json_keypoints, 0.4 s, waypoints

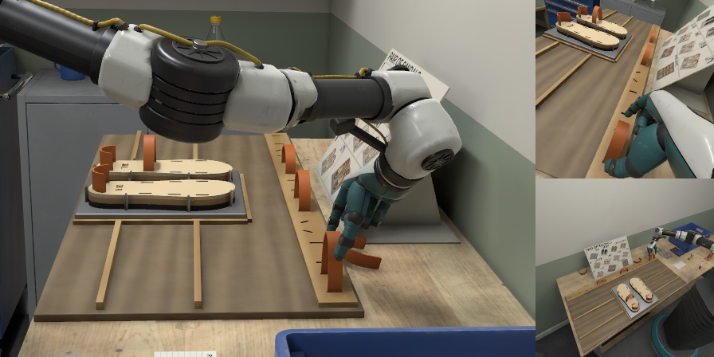R 321 -582 87, -19 33 -92, 87 50 0, 48, tips 15 4 124, 15 90 126, 6 43 75, -10 40 66, -22 39 60. Base. Camera -787 -993 525, 87 41 -29, 43 -90 3
{"arm": {"points": [343.5, -622.2, 197.8, 291.4, -599.4, 86.8, 350.6, -565.5, 86.9], "thumb": [15.4, 3.5, 124.5], "index": [14.7, 90.1, 125.5], "middle": [5.8, 43.4, 74.5], "ring": [-9.8, 40.2, 66.2], "little": [-21.6, 39.4, 59.7]}, "base": [0.0, 0.0, 0.000]}

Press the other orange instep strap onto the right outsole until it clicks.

{"arm": {"points": [344.1, -621.4, 163.8, 292.0, -599.1, 52.7, 351.2, -565.1, 52.7], "thumb": [15.3, 3.3, 124.4], "index": [14.5, 90.0, 125.1], "middle": [6.3, 43.4, 74.4], "ring": [-9.8, 40.1, 66.4], "little": [-21.0, 39.4, 59.5]}}
